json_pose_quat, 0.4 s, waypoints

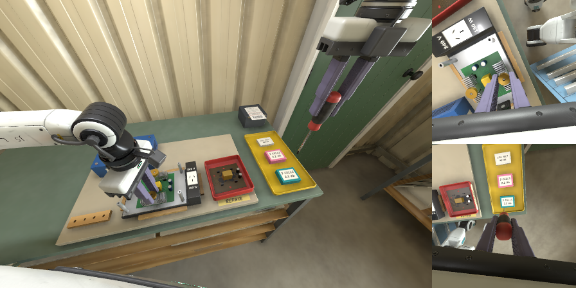R 485 -202 308, 0 0 -100, 8 -100 0, 29. L 317 228 86, 0 0 -100, -100 -3 0, 24. Base. Head 8 45. Camera 150 11 495, 70 10 -71, 14 -99 0
{"right": {"position": [0.485, -0.202, 0.308], "rotation": [0.001, 0.999, 0.040, 0.000], "gripper": 0.029}, "left": {"position": [0.317, 0.228, 0.086], "rotation": [0.000, 0.719, -0.695, 0.001], "gripper": 0.024}, "base": [0.000, 0.000, 0.000], "head": [0.138, 0.787]}

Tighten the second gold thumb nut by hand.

{"right": {"position": [0.485, -0.202, 0.309], "gripper": 0.000}, "left": {"rotation": [0.001, 0.320, -0.947, 0.001], "gripper": 0.000}}
